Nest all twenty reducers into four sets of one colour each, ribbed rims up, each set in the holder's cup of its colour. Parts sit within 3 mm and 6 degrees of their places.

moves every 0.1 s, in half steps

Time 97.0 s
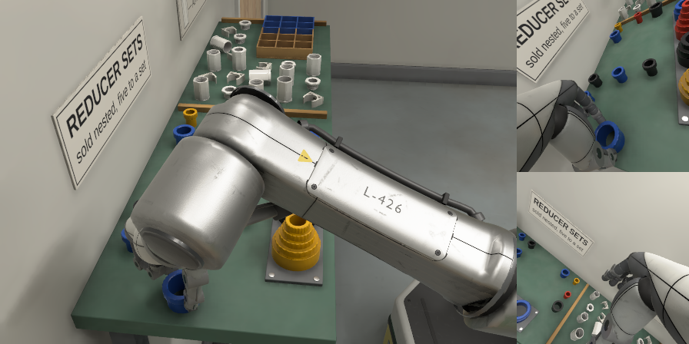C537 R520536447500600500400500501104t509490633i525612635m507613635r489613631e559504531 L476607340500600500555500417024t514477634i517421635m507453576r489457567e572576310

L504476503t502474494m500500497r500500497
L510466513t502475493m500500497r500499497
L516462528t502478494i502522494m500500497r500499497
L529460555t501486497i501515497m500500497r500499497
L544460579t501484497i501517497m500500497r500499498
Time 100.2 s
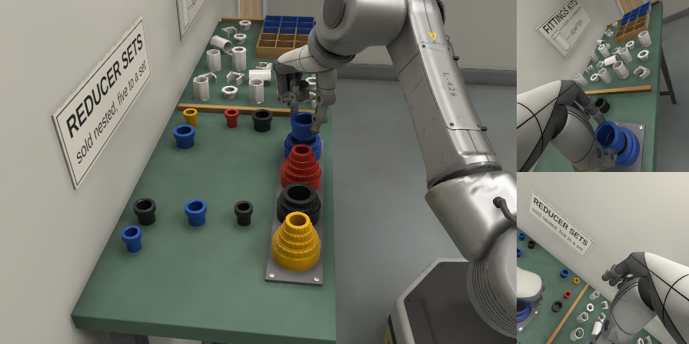C537 R520536447500600500400500501104t509490633i525612635m507613635r489613631e559504531 L516595415500600500555500417025t514478634i516421636m507451567r489453560e565585324

L502508500500512500500t501489498
L502512500500522500500t501488498
L502514500500530500500t501487497i501513497
L500516500500530500500t501484497i501516497
L502520500500526500500t502481496i502518496
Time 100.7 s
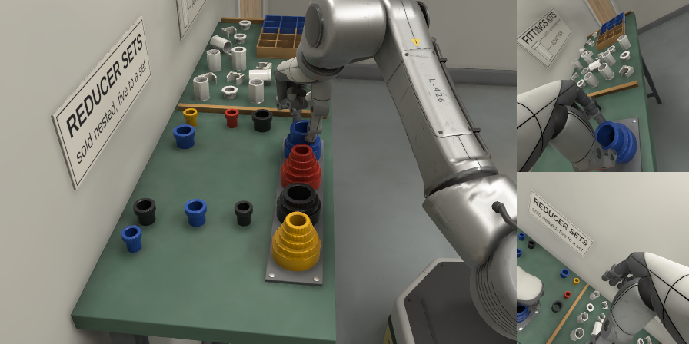C537 R520536447500600500400500501104t509490633i525612635m507613635r489613631e559504531 L516600415500600500535500406025t514478634i517421636m507451567r489453560e565586323

L502518500500516500500t501491499i501509499
L502510500t500501500i501500500
L502504500i500499500
Lt500501500
Lt500501500i500499500
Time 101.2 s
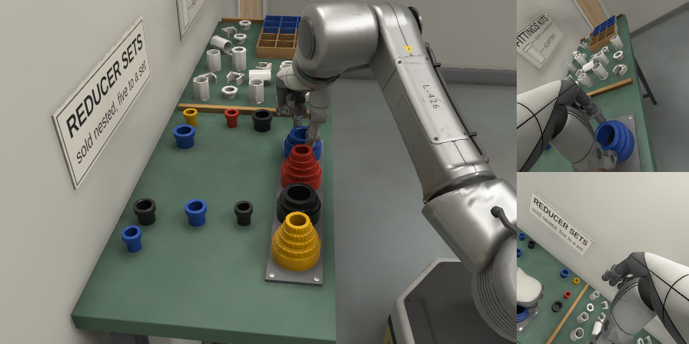C537 R520536447500600500400500501104t509490633i525612635m507613635r489613631e559504531 L516602415500600500531500405028t514480634i517419636m507451567r489453560e566586323

Lt500501500
Lt499504500i500495500m500500501r500500501
Lm500501506r500502505
L502498502i499495500r500501505
Li499499500m500500506r500501506
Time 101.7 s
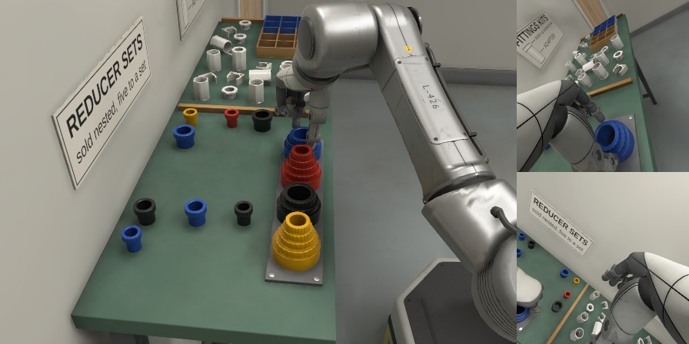C537 R520536447500600500400500501104t509490633i525612635m507613635r489613631e559504531 L516602415500600500531500405034t513483634i517414636m507452572r489455564e566586323

L502492502m500500506r500501506
L502482500i500501500m500501506
L496474500500502502500t500496500i500503500r500501504
L486470504t500498500r500501502
L465474508498504502500t501490499i501511499m500500499r500500499
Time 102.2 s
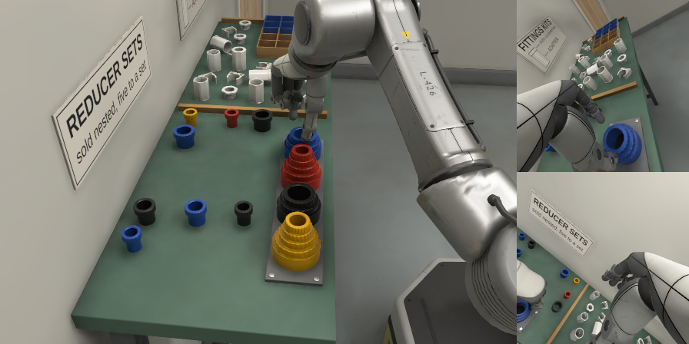C537 R520536447500600500400500501104t509490633i525612635m507613635r489613631e559504531 L515598415500600500530500405031t513482634i516416636m507453580r489456571e564584324

L435482514498506504500t500499500i500502500m500500501r500501500
L414492519499508508500t500497499i500505499
L404500520499508510500t500503500i500497500r500500501
L402506520497508510500
L399510518497508510500
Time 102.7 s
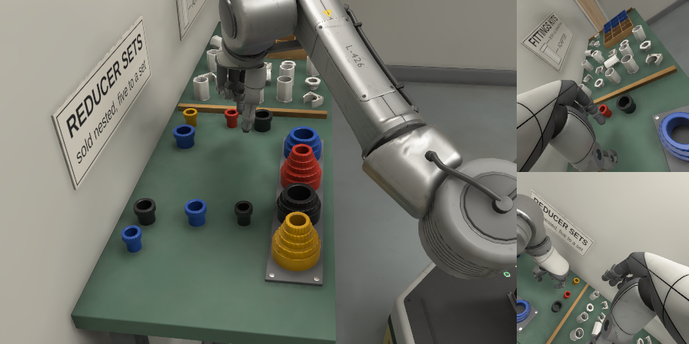C537 R520536447500600500400500501104t509490633i525612635m507613635r489613631e559504531 L492597419494600499523500403027t514479634i517420635m507453580r489457571e554578336

L399514518497510510500
L401516518497510510500
L413514517499508510500
L439512513499504508500
L466508506499502506500
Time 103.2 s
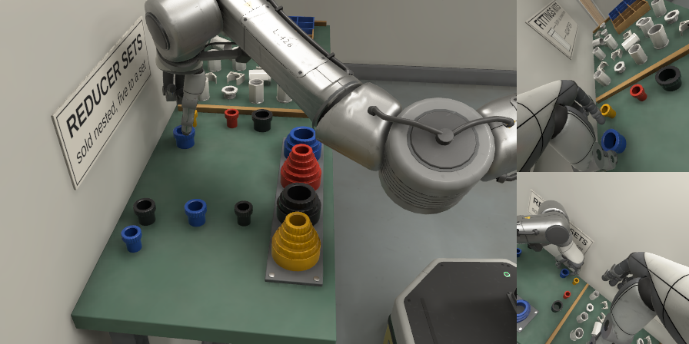C537 R520536447500600500400500501104t509490633i525612635m507613635r489613631e559503531 L467601424488599498516500401028t514480634i517419635m507453580r489456571e546571353

L488502501
hold
hold
hold
L502512500
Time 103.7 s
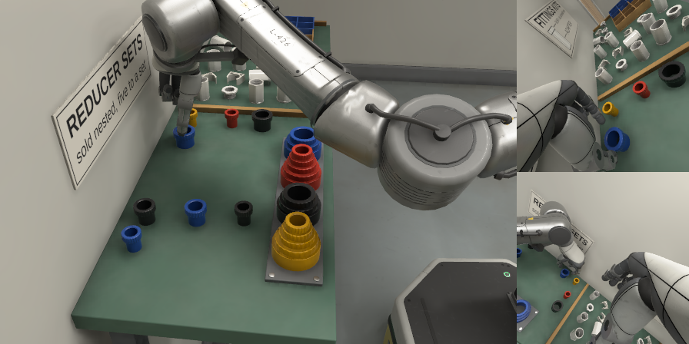C537 R520536447500600500400500501104t509490633i525612635m507613635r489613631e559503531 L466601424486599498515500401028t514480634i517419635m507453580r489456571e545571354

L502524500t500499500i499501500
L502524500t500496500i500504500m500500499
L502516500t500499500i500501500m500499500
L504510500t501497500i500503500
Lt501497500i500504500
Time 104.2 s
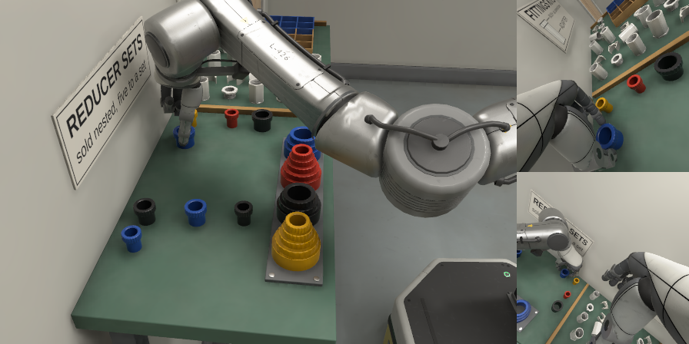C537 R520536447500600500400500501104t509490633i525612635m507613635r489613631e559503531 L466607424486599498515500401024t514477634i516422635m507453580r489456571e546574355

L502500500
Lt501497501i500505500
Lt500497500i500504499
Lt501487498i502513497m500501497r500500497
L504496500t502478494i503522494
L504482500t502475493i503524493m500500496r500500497
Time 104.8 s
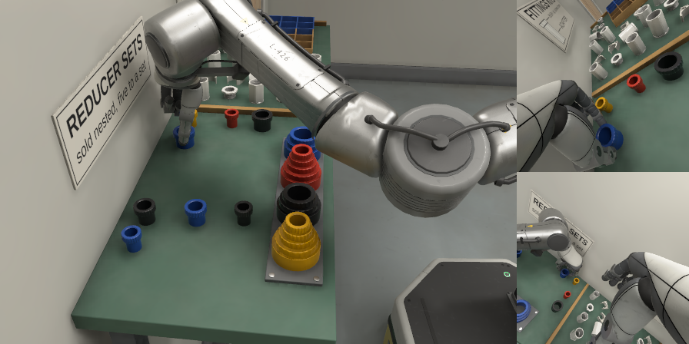C537 R520536447500600500400500501104t509490633i525612635m507613635r489613631e559503531 L466607424486599498515500401019t514474634i517426635m507453578r489456569e546574355

L508466499t502474492i503525492m500500497r500500497
L526460497t502475493m500500497r500500497
L549462492t502475493m500500497r500500497
L575466487t502475493m500500497r500499497
L591468483t502474492m500500497r500499497
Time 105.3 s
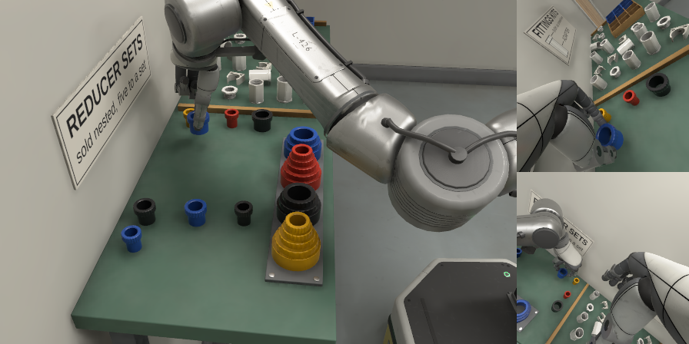C537 R520536447500600500400500501104t509490633i525612635m507613635r489613631e559503531 L475598423486599498516500401018t515474634i517426635m507453573r489456564e548574346

L599472482t502474492m500500497r500499497
L599476484t502474492m500500497
L601480484t502475492m500499497r500499498
L599484484t502475493
L597490484t502475493r499499499
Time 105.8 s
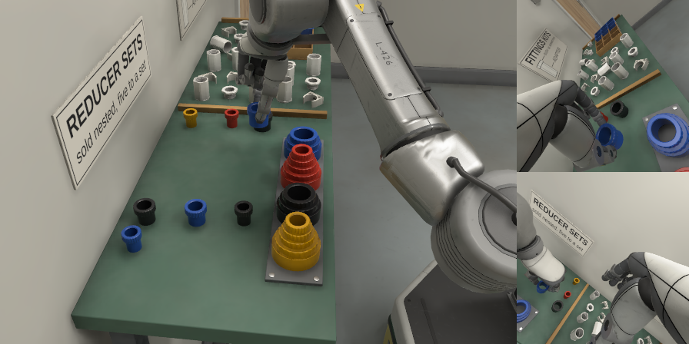C537 R520536447500600500400500501104t509490633i525612635m507613635r489613631e559504531 L501592418485599498516500401019t515474634i517426635m507452568r489454561e557578330

L593498485t502475493m500499499
L571504487t502475492
L547508492t502475492
L524506497t502475492
Lt502475493
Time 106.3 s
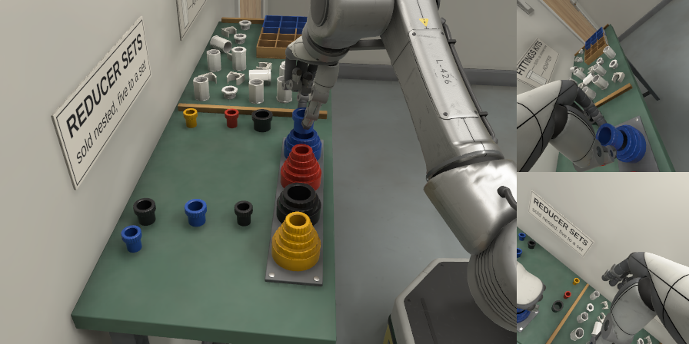C537 R520536447500600500400500501104t509490633i525612635m507613635r489613631e559504531 L517593415486599498516500401019t515474634i517426635m507451567r488454560e563581322

Lt502475493
Lt502475493
L504500502500502500500t502475492
L502506502500508500500t502475492
L502512502500516500500t502475492
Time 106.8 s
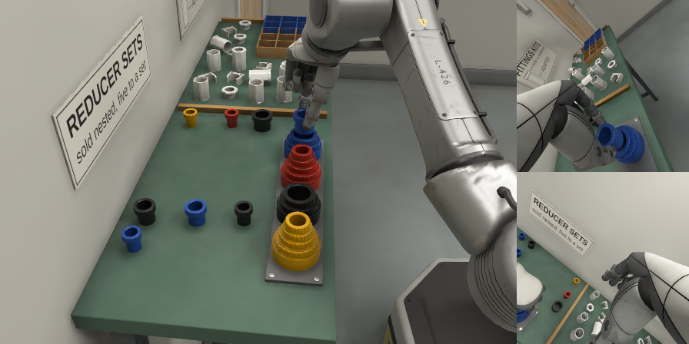C537 R520536447500600500400500501104t509490633i525612635m507613635r489613631e559504531 L517594415486599498513500401019t515474634i517426635m507451567r488454560e563581323

L500514502500524500500t502475493
L502516500500532500500t502475493
L502518500500530500500t502475493
L502520500500522500500t501481495i502519495
L502514500t501493499i501507499
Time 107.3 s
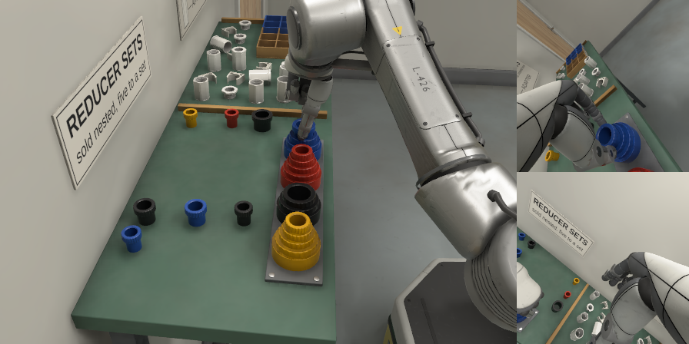C537 R520536447500600500400500501104t509490633i525612635m507613635r489613631e559504531 L516599415486599502489500401019t515474634i517426635m507451567r488454560e563582323

L502506502t500501500i500499500
L502500502
Li500499500
Lt500500499
Lt499502500i500498500
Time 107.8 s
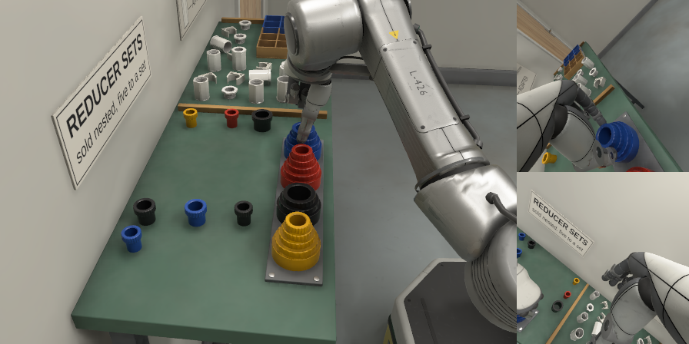C537 R520536447500600500400500501104t509490633i525612635m507613635r489613631e559504531 L517600415486599502488500401022t514476634i517424636m507451567r488454560e563583323

Lt499505500i500495500m500501504r500501503
Li500494499m500502507r501502506
Lt500502500i500497500m500502508r501503507
Lm500500507r500501506
L502486500m500500505r500500505
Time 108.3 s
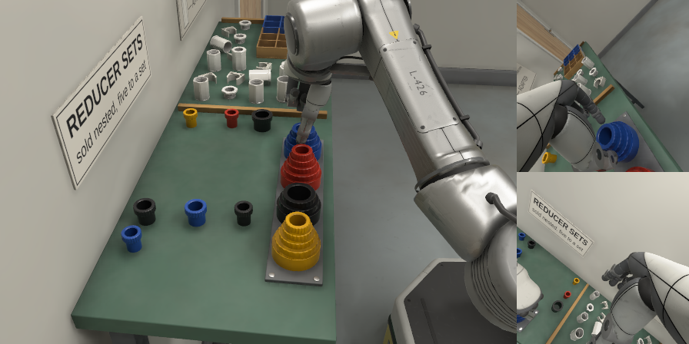C537 R520536447500600500400500501104t509490633i525612635m507613635r489613631e559504531 L517600415486599502488500401028t514480634i517418635m507453576r489457568e563583323

L500470502m500500503
L492464515500496498500m500500502
L478472533499490494500
L462488551499482492500
L452502566501478490500
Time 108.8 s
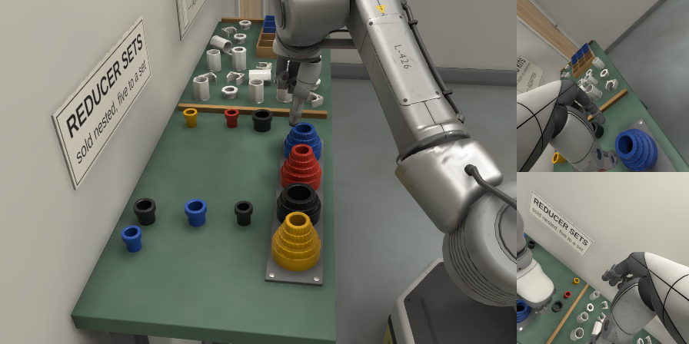C537 R520536447500600500400500501104t509490633i525612635m507613635r489613631e559504531 L512594421490600500496500400028t514480634i517418636m507453580r489456571e557578330

L446516573501476488500
L448526571501474490500
L460530555501480492500
L474528537502486496500
L486518520
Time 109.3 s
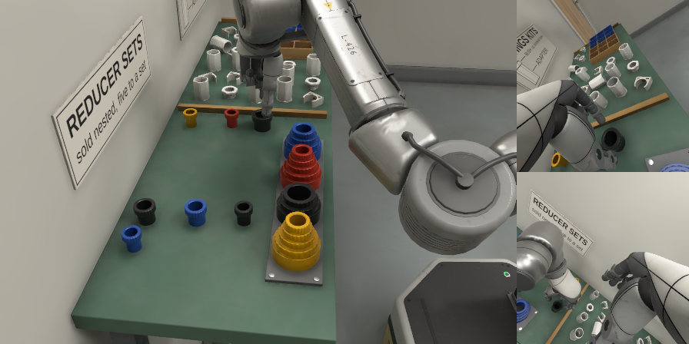C537 R520536447500600500400500501104t509490633i525612635m507613635r489613631e559503531 L500600437500600500514500401028t514480634i517418636m507453580r489456571e550579346

hold
hold
hold
hold
L502512500
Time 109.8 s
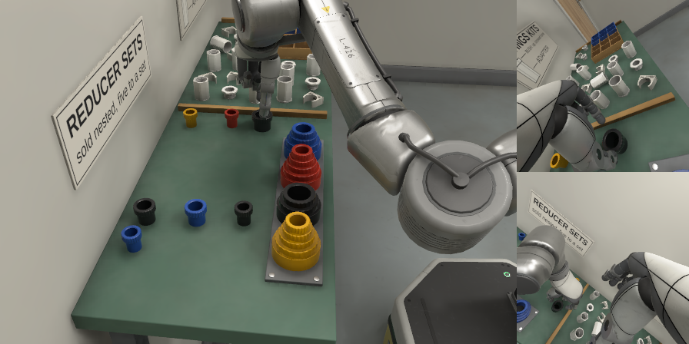C537 R520536447500600500400500501104t509490633i525612635m507613635r489613631e559503531 L499601438500600500515500401028t514480634i517418636m507453580r489456571e550580347

L502524500t500499500i499502500
L502524500t500497500i500503500
L502516500500500500500t501492499i501508499m500500498r500500498
L502510500t500498500i500503500m499500500r500500501
L502504500t500497500i499504500m500500501r500500501
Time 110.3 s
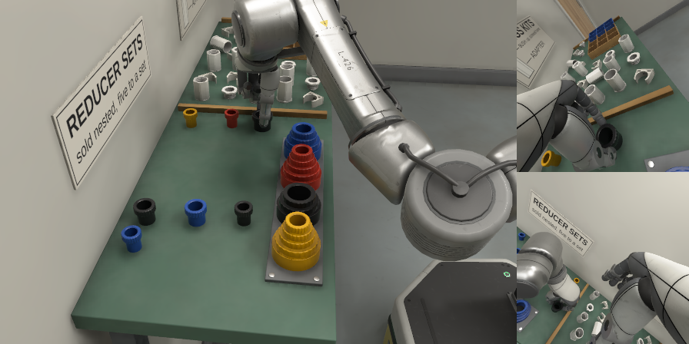C537 R520536447500600500400500501104t509490633i525612635m507613635r489613631e559504531 L499607438500600500515500401021t514476633i517423635m507453579r489456570e552583347

Lt500496500i500505499m500500501r500500501
Lt501486497i502514496m500500497r500500497
Lt502477494i503522493
Lt502476493i503522493m500500496r500500497
Lt502475493i503523493m500500497r500500497
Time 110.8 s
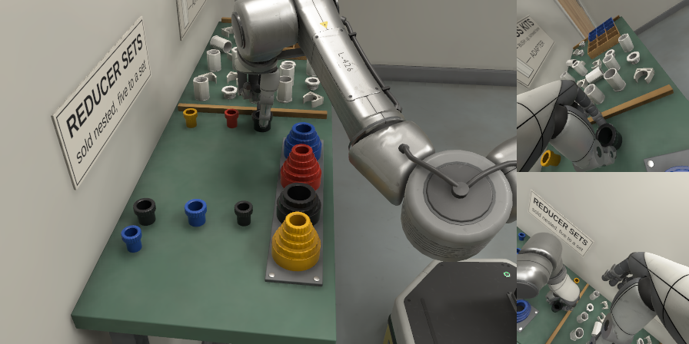C537 R520536447500600500400500501104t509490633i525612635m507613635r489613631e559504531 L499607438500600500515500401018t515474634i517426635m507453576r489456568e552583347

Lt502476493m500500497r500500497
L502494500t502476493m500500497r500500497
L502478500t502476493m500500497r500499497
L503458494t502476493m500500497r500499497
L507448475t502476493m500500497r500499497
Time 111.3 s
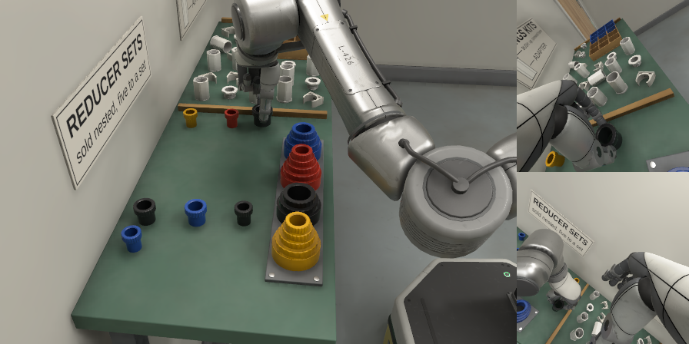C537 R520536447500600500400500501104t509490633i525612635m507613635r489613631e559503531 L499603437500600500515500401018t515474634i517426635m507453571r489455563e551581346

L513446454t502476493m500499497
L520450429t502476493r500499498
L521454411t502476493m500499498
L523458405t502476493r500499499
L523462405t502476493
